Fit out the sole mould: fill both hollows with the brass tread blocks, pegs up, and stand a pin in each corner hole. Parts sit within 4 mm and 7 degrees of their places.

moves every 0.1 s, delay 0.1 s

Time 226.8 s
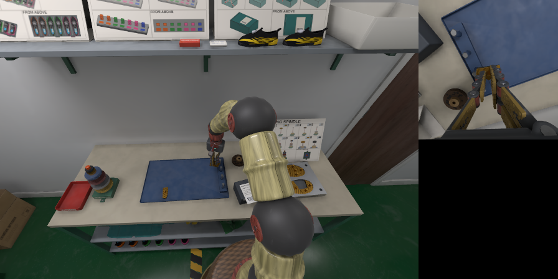C546 R511703402499600501404499529010e525563326

R561499488499494499500
R560499488500494499500
R560499487500494499500
R561498488500494499500
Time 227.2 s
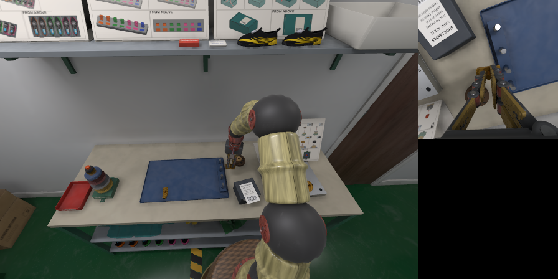C546 R535703397499600500402499520010e537560323

R561498488500494499500
R560498488500494499500
R560498488500494499500
R559499488500494499500
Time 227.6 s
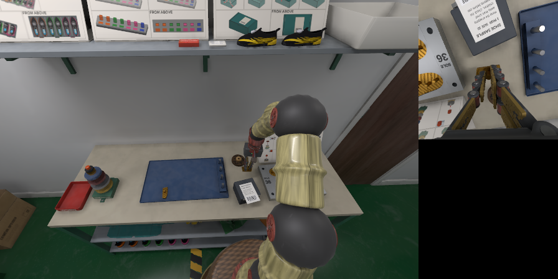C546 R560703393499600500401499512010e548558320

R560499488500494499500
R559498488500494499500
R559498488500494499500
R559498488500494499500
